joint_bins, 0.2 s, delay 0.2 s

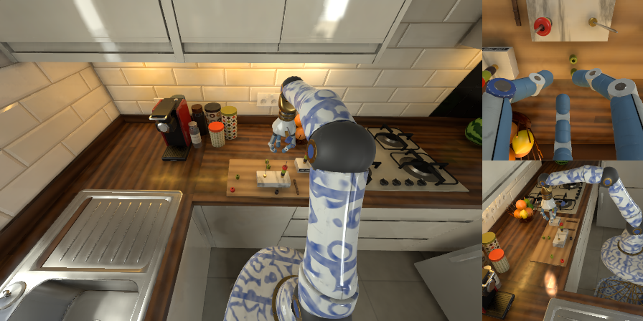R joints -14 27 -4 75 2 79 -60, 559 95 1083, -1 0 -100, 36 93 -1, 27, tips 0 -21 147, 18 11 147, -18 11 147. Torso joints 522. Base. Camera 19 165 1547, 68 12 -72, 18 -98 0

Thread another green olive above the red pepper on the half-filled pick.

124 146 126 119 130 119 130 47 128 128 128 128 128 128 128 128 128 128 128 128 128
